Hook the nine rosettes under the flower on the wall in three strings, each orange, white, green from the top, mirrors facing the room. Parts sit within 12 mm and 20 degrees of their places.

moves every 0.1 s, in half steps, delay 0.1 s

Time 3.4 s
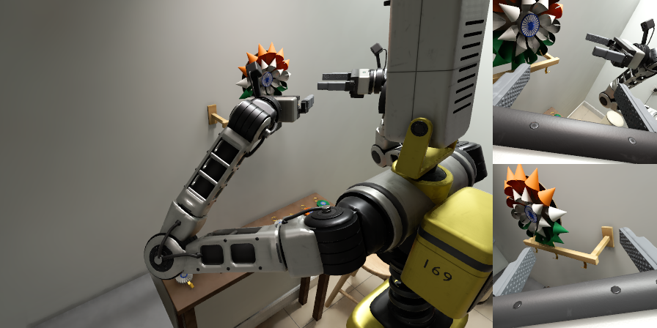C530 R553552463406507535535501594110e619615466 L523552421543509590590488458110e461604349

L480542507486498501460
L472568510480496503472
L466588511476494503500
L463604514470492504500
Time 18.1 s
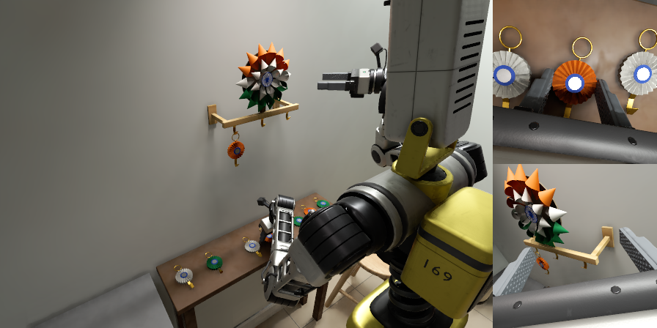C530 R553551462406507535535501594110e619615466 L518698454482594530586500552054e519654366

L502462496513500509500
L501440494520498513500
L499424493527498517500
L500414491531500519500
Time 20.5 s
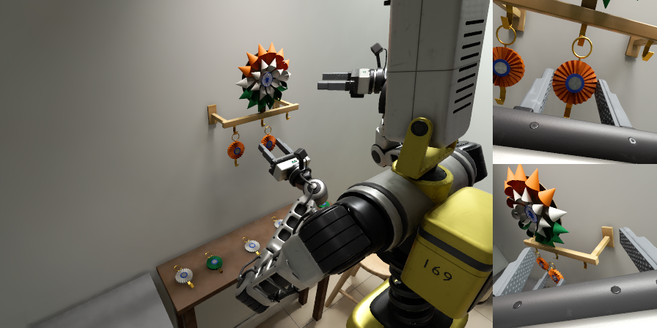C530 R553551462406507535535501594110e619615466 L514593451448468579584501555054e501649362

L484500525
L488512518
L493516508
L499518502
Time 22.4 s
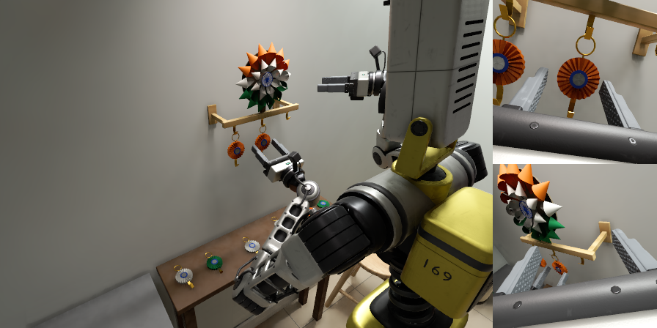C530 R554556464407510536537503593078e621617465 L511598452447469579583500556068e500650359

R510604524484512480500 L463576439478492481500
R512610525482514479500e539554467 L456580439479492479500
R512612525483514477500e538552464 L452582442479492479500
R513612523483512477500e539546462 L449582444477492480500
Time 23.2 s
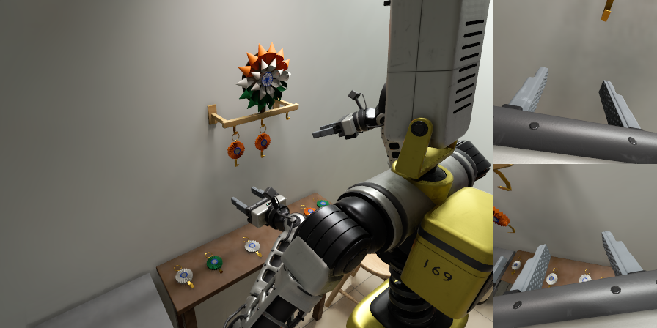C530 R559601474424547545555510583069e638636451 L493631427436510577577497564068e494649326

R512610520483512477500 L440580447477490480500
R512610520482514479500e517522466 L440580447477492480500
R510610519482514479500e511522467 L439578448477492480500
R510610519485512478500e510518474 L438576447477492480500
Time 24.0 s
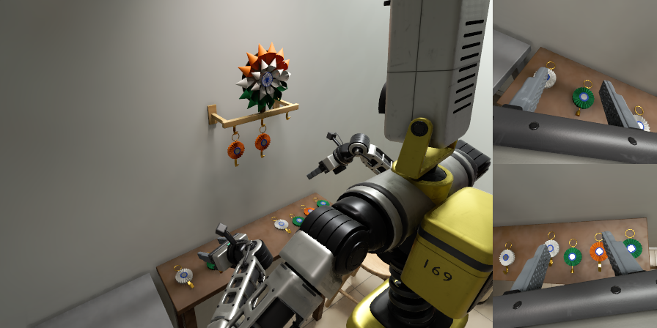C530 R563651483454579540573508568069e646646438 L465664404438553558568499574068e479626303

R509608516483512477500 L478512486494498494500
R508606514484512480500 L491504495
R507602513486512481500
R506596510486510481500e481498510
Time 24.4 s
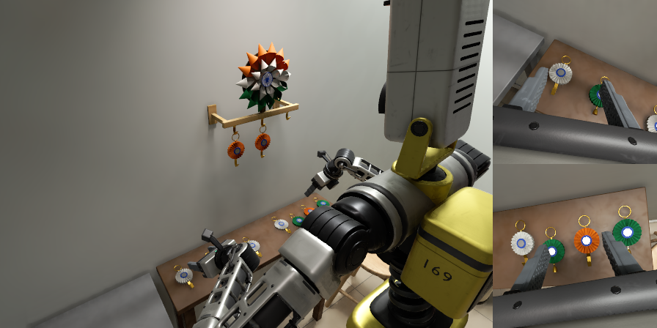C530 R565672487469588534579504561069e643647437 L461666401439557555567500574068e478623302

R505576507488508484500e488488521
R504554505491508491500e496488520
R502528501496504495500e498492512
hold
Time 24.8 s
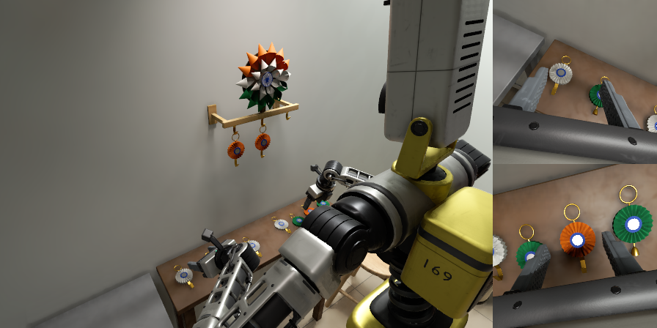C530 R566689488481594528583501555069e640646440 L461666401439557555567500574068e478623302

hold
R500500500
R500504500
R499518502
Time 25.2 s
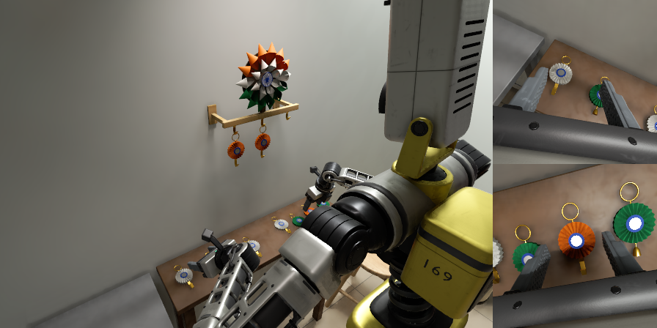C530 R566690488482594528584500555069e640646440 L461666401439557555567500574068e478623302

R498534504500498500500
R498538504
R499530502
R500518500
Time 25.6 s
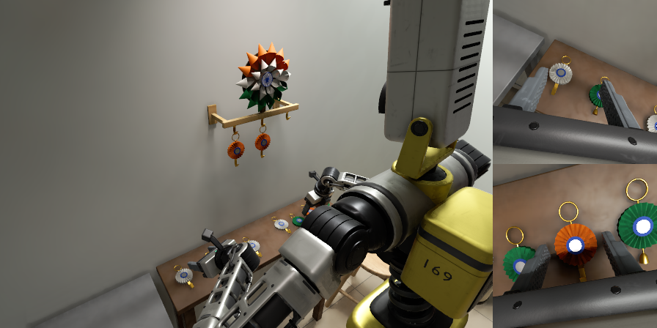C530 R566696489482594527583500556069e639646439 L461666401439557555567500574068e478623302

hold
hold
R498500499500500500483
hold
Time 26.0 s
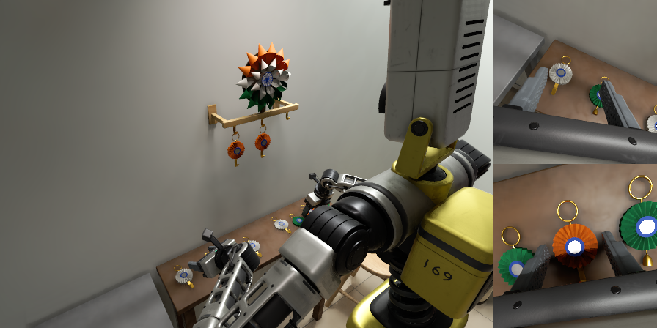C530 R566698489481594527583500556069e639647439 L461666401439557555567500574068e478623302

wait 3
R500500500500500500495
hold
hold
R493496501503494504500
R487490499504488509500
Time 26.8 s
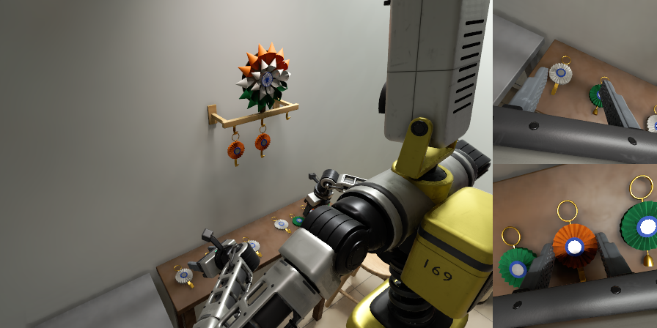C530 R565698489482594527583500556054e639647439 L461666401439557555567500574068e478623302

R481480497505482516500
R480472496507476520500
R482466492508474523500
R482462490509474525500
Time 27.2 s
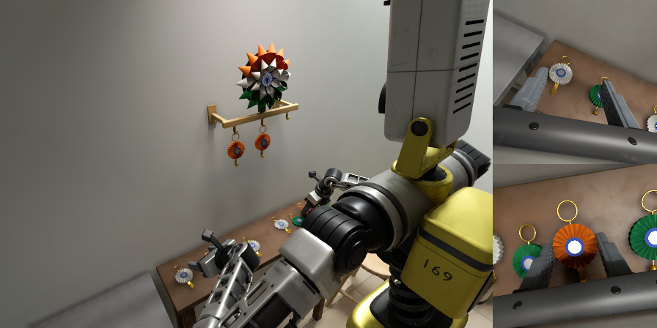C530 R562694488469591528575506566054e643646439 L461666401439557555567500574068e478623302

R486460488511474526500
R488458489512474527500
R491456488512476527500
R493456487512476527500
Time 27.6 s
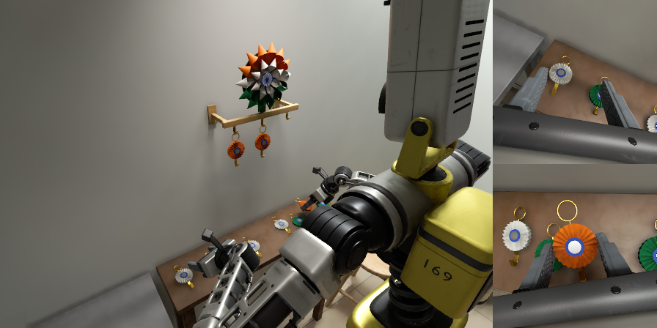C530 R559686486447580527559513580054e652643438 L461666401439557555567500574068e478623302

R493456487512478527500
R493456487514478528500
R493454487514480528500
R494452485513480530500
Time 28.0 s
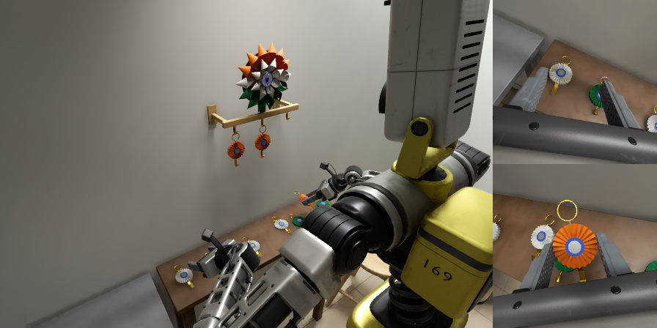C530 R557675483426563523540514591054e663638436 L461666401439557555567500574068e478623302

R494452485515480531500
R493450484515482531500
R493448484515484531500e521486495
R494448483515484531500e511502483
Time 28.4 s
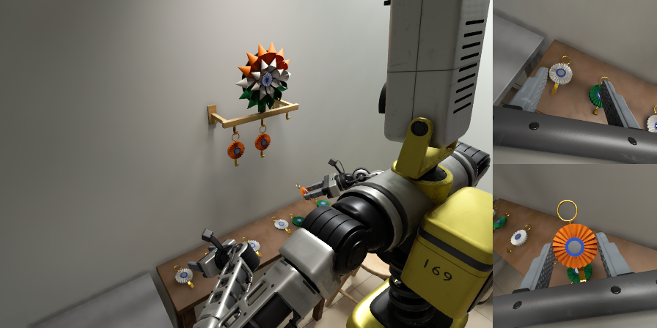C530 R556666480413545518526512596054e668634437 L461666401439557555567500574068e478623302

R493446484516486534500
R491442484516488534500
R491438484516490534500
R490434481516492534500
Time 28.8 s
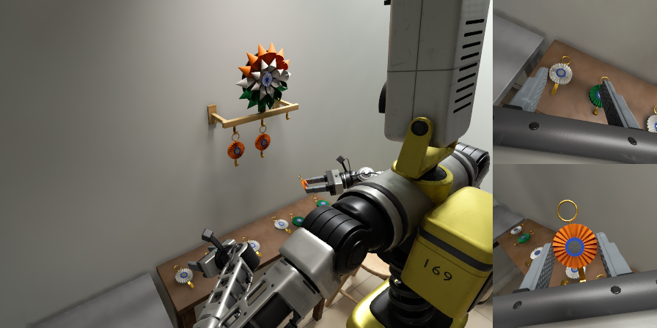C530 R554654477403522513514505599054e668638431 L461666401439557555567500574068e478623302

R490432481516494536500
R487428482516498536500
R485424482515504535500
R481420480513510535500
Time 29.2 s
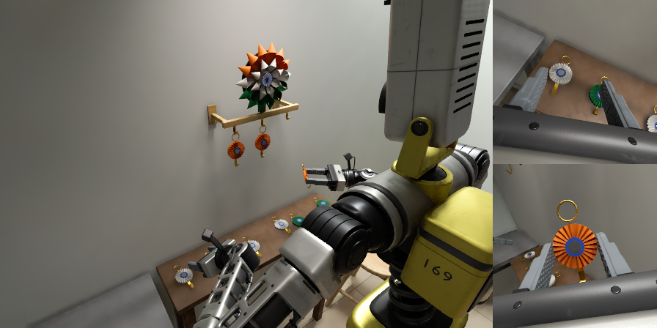C530 R552639473401495510510496599054e661648420 L461666401439557555567500574068e478623302

R479420479509516533500
R477420480507522529500
R476424482505528523500
R478430486504534518500
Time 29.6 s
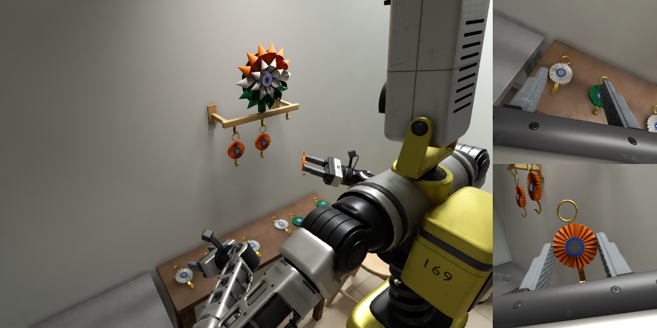C530 R548622469406471519523492597054e652655411 L461666401439557555567500574068e478623302

R479438488499534513500
R482442488499532511500e525474580
R484448491498534508500e516466600
R485458494495536504500
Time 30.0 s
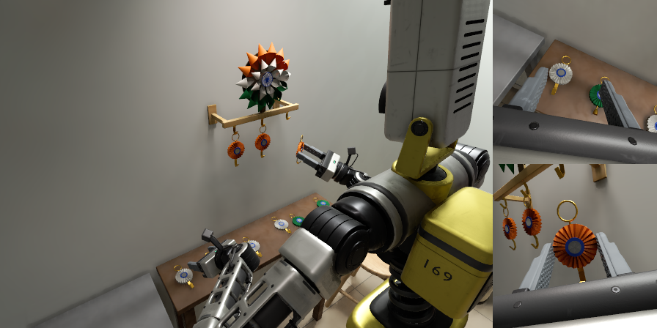C530 R543608466417461540546495589054e651654416 L461666401439557555567500574068e478623302

R482462495493538501500
R481464494492538498500
R482464495492536498500
R484468496493534496500
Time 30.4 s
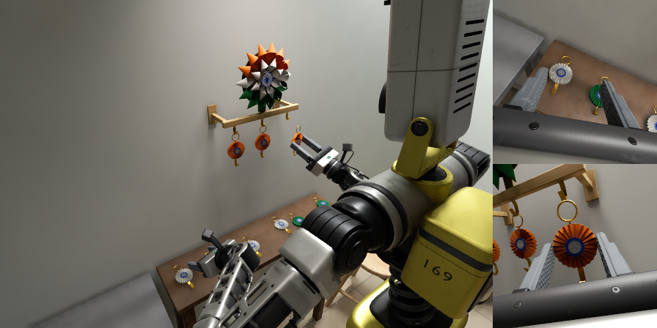C530 R539600464432462563568499573054e641653426 L461666401439557555567500574068e478623302

R489474496495530497500
R490482497495522497500
R494490499496512498500
R498496499
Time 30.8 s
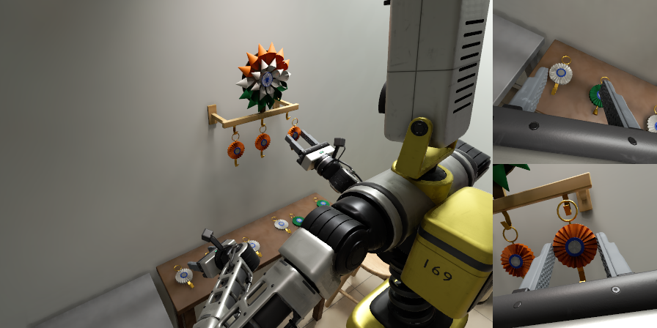C530 R536594463447466578582500557054e623656422 L461666401439557555567500574068e478623302

hold
R502500501
hold
R493496508
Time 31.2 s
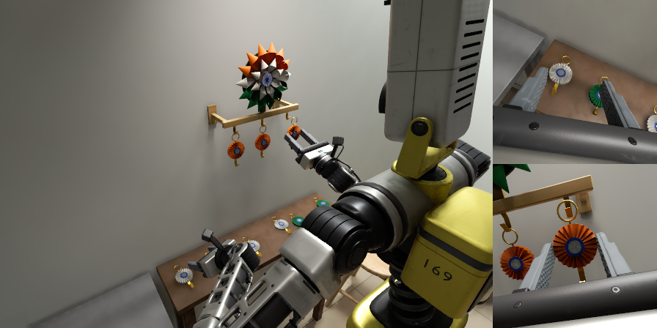C530 R536593463448467579583500555054e621656422 L461666401439557555567500574068e478623302

R486492517
R481494526500502500500
R481502526
R485508519
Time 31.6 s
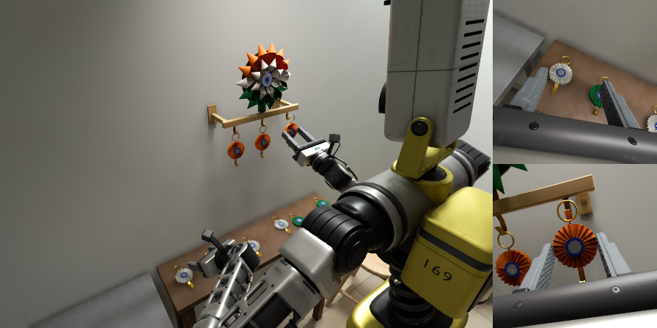C530 R533593467449467579584500555054e618655424 L461666401439557555567500574068e478623302

R491514511
R497518505
R499520502
R501512498
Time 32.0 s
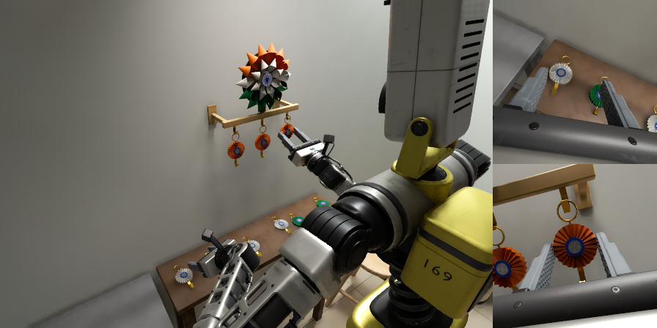C530 R532595470449467579584500555054e619655424 L461666401439557555567500574068e478623302

R501504498
hold
hold
R500500500500500500514
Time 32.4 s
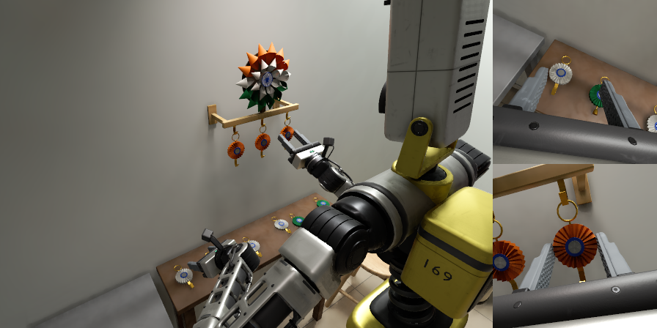C530 R532597469448467579584500555054e620656423 L461666401439557555567500574068e478623302

hold
hold
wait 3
R508508490495500497500
R512520482486500492500
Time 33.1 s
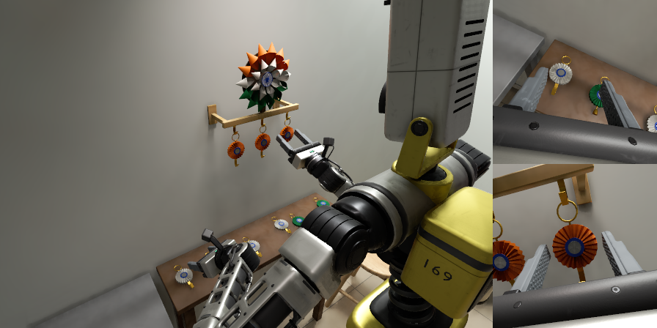C530 R532597469448467579584500555068e620656423 L461666401439557555567500574068e478623302

R513544480478500486500
R510562485474500481500
R506576489470500479500
R504580493469500478500
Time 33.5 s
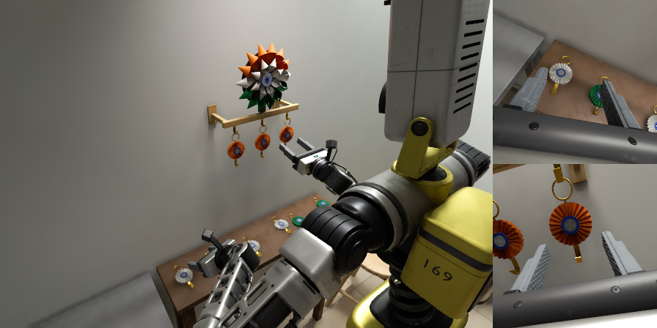C530 R534605466446483583584500555068e622657419 L461666401439557555567500574068e478623302

R502582496468498480500
R502582501468500480500
R501584503469500478500
R499584502467500477500
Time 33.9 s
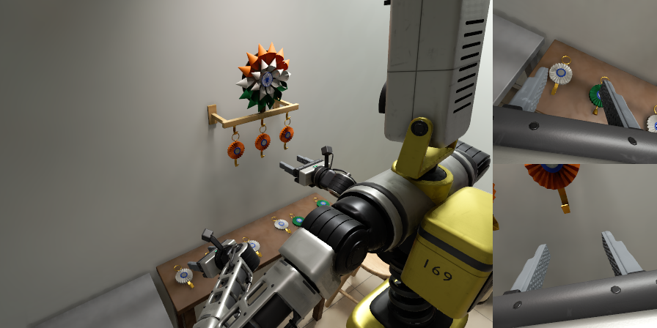C530 R535623465445511583584500555068e624658415 L461666401439557555567500574068e478623302

R498584504467500477500
R497582505469500478500
R497582505469500478500e484500496
R497582505467500477500e481500497
